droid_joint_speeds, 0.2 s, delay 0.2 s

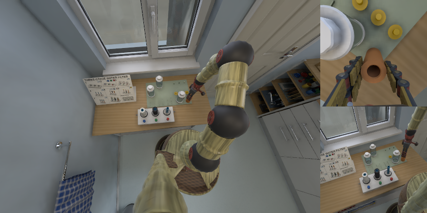R joints 0 33 33 94 0 19 -58, 556 3 111, 0 0 -100, 85 -52 0, 46. Torso joints 398. Camera 34 203 1063, 35 7 -93, 20 -98 0

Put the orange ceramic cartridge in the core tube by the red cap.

[0.00, -0.17, -0.04, 0.10, 0.00, 0.11, 0.00, 0.72, 0.000]
